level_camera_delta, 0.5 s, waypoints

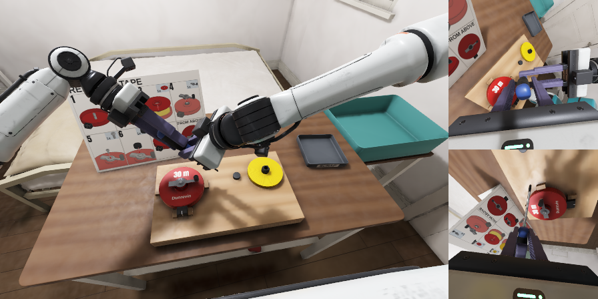R -99 376 317, -58 72 38, -37 19 -91, 26. L -122 356 322, 70 71 -13, 61 -68 -40, 46. Base. Head -8 50. Camera 1347, 0 77 64, 100 0 0

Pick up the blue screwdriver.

R500500500500500500474 L500500500499501500486 B500500500
